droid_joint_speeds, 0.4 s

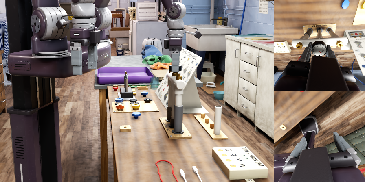R joints 29 -17 28 135 0 34 -28, 233 -283 321, 0 0 -100, 0 -100 0, 94. L joints -5 19 23 106 -1 31 -164, 415 157 258, 0 1 -100, -18 98 1, 48. Torso joints 826. Base. Camera 759 -1335 527, -31 92 -23, 95 32 0

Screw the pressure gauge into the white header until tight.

[0.00, 0.00, 0.00, 0.00, 0.00, 0.00, 0.00, 0.00, 0.01, -0.01, 0.00, 0.01, 0.03, -0.01, -0.04, 0.35, 0.000, 0.000, 0.000, 0.000]
